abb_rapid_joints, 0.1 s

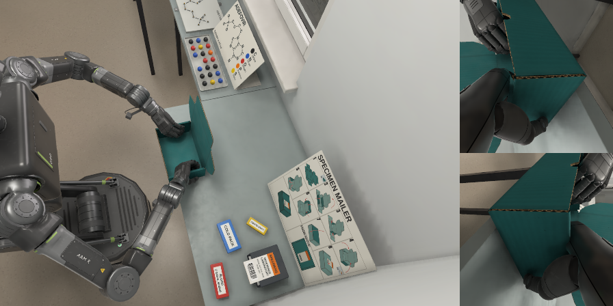R joints 47 45 -69 101 57 -29 -57, 514 -101 26, 68 5 -73, -7 100 1, 19, tips 15 29 125, 21 64 125, 4 64 125, -13 64 122, -28 66 109. L joints 31 42 -48 108 45 -41 -51, 493 120 32, 65 3 -76, -8 100 -2, 13, tips 16 -35 123, 21 -62 125, 4 -64 125, -13 -63 121, -27 -63 109. Torso joints 276. Base. Camera 410 -531 1200, 21 37 -90, 95 -30 10
T_ROB_R: MoveAbsJ [47.4,44.6,-68.6,100.7,57.2,-28.9,-56.9], vmax, fine, tool0;
T_ROB_R: g_MoveTo 19.5;
T_ROB_R: Set_thumb [14.9,29.4,124.6];
T_ROB_R: Set_index [20.8,63.7,125.0];
T_ROB_R: Set_middle [3.7,64.0,125.0];
T_ROB_R: Set_ring [-12.7,64.5,121.7];
T_ROB_R: Set_little [-27.7,66.3,108.9];
T_ROB_L: MoveAbsJ [30.9,42.2,-48.4,108.2,45.4,-40.7,-50.6], vmax, fine, tool0;
T_ROB_L: g_MoveTo 12.6;
T_ROB_L: Set_thumb [15.9,-35.4,123.4];
T_ROB_L: Set_index [20.8,-61.5,125.0];
T_ROB_L: Set_middle [4.0,-64.4,125.0];
T_ROB_L: Set_ring [-12.7,-62.8,121.3];
T_ROB_L: Set_little [-26.9,-62.8,109.1];
Set_torso [276.0];
Set_base [0.0,0.0,0.0];

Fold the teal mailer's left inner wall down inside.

T_ROB_R: MoveAbsJ [46.2,44.4,-68.6,100.3,55.0,-27.7,-56.9], vmax, fine, tool0;
T_ROB_R: g_MoveTo 19.0;
T_ROB_R: Set_thumb [15.0,29.5,124.2];
T_ROB_R: Set_middle [3.7,63.4,124.4];
T_ROB_R: Set_ring [-12.4,64.8,121.5];
T_ROB_R: Set_little [-27.8,66.4,108.9];
T_ROB_L: MoveAbsJ [29.1,41.4,-48.0,108.3,39.8,-39.4,-49.6], vmax, fine, tool0;
T_ROB_L: g_MoveTo 15.1;
T_ROB_L: Set_thumb [14.9,-31.3,124.0];
T_ROB_L: Set_index [20.9,-62.7,125.0];
T_ROB_L: Set_middle [4.0,-63.5,125.1];
T_ROB_L: Set_ring [-12.9,-63.8,121.7];
T_ROB_L: Set_little [-27.8,-66.4,109.2];
Set_base [0.1,0.1,0.0];
